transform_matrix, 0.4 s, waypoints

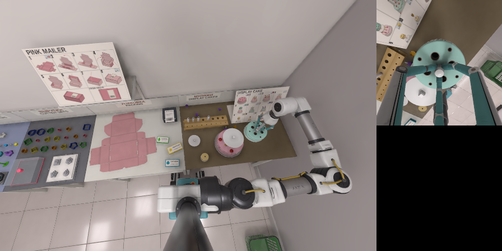R 410 -499 236, 0 0 -100, -99 -14 0, 12, tips 0 -12 198, 10 7 199, -12 7 199. Base. Camera 46 -15 1113, 42 0 -91, -3 -100 -1
matrix: 0.145 -0.989 0.004 0.410 -0.989 -0.145 -0.004 -0.499 0.005 -0.003 -1.000 0.236; gripper: 0.012; thumb: 0.000 -0.012 0.198; index: 0.010 0.007 0.199; middle: -0.012 0.007 0.199
base: 0.000 0.000 0.000

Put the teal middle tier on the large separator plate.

matrix: -0.110 -0.994 0.000 0.388 -0.994 0.110 -0.002 -0.389 0.002 0.000 -1.000 0.268; gripper: 0.000; thumb: 0.000 0.001 0.193; index: -0.008 -0.005 0.190; middle: 0.007 -0.004 0.191
